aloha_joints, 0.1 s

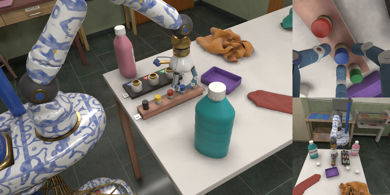R joints 8 33 0 99 1 48 -38, 536 -64 64, 0 1 -100, 88 48 1, 37, tips 0 -27 147, 23 13 147, -23 13 146. Torso joints 589. Base. Camera 120 -693 669, 29 70 -65, 88 -46 -11
[0.132, 0.579, -0.009, 1.722, 0.021, 0.840, -0.655, 0.26, 0.000, -0.027, 0.147, 0.023, 0.013, 0.147, -0.023, 0.013, 0.146, 0.589, 0.000, 0.000, 0.000]

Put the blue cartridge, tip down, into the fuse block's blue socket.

[0.132, 0.581, -0.009, 1.723, 0.021, 0.836, -0.655, 0.26, 0.000, -0.027, 0.147, 0.023, 0.013, 0.147, -0.023, 0.013, 0.147, 0.589, 0.000, 0.000, 0.000]
